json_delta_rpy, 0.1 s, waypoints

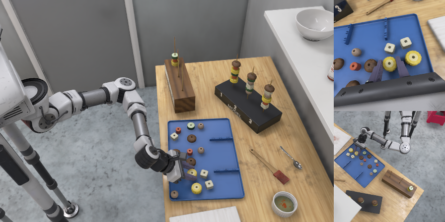R 633 -358 24, 65 -28 -71, -39 -92 0, 35. Base. Camera 277 -837 1044, 33 58 -74, 84 -54 -5

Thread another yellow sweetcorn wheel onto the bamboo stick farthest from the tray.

{"arm": {"position": {"x": 0.0, "y": 0.0, "z": 14.9}, "rotation": {"roll": 0.0, "pitch": -0.3, "yaw": 0.2}, "grip": 0.28}, "base": {"forward": 0.5, "left": 0.2, "turn_left": 0.0}}
